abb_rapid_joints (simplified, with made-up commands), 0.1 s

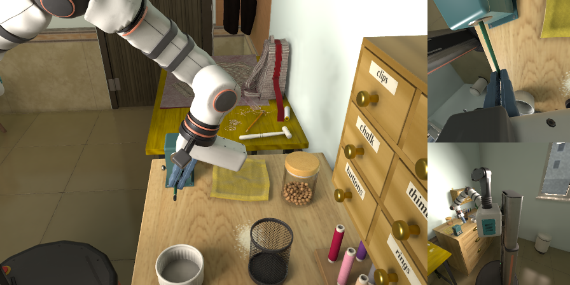R joints -45 136 90 149 -66 -65, 341 -384 86, -34 21 -92, 77 -49 -40, 5. Torso joints 670. Camera 100 -870 533, 47 69 -56, 82 -58 -2
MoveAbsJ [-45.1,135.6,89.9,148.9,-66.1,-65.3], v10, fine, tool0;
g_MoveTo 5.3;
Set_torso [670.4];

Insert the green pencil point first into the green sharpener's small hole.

MoveAbsJ [-45.8,137.1,89.5,150.6,-65.7,-65.6], v80, fine, tool0;
g_MoveTo 0.1;
